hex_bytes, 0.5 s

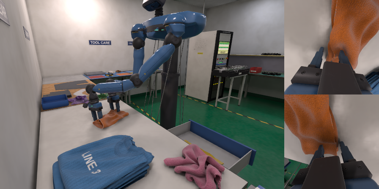R -223 470 1099, 14 99 -8, -83 16 53, 55. L -322 474 946, 14 99 -9, 83 -17 -53, 52. Base. Camera 1278, 0 29 96, 100 1 0

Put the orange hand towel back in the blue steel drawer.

7FC81686F8078057FC7E48007F884B7FD7F981A832800800800
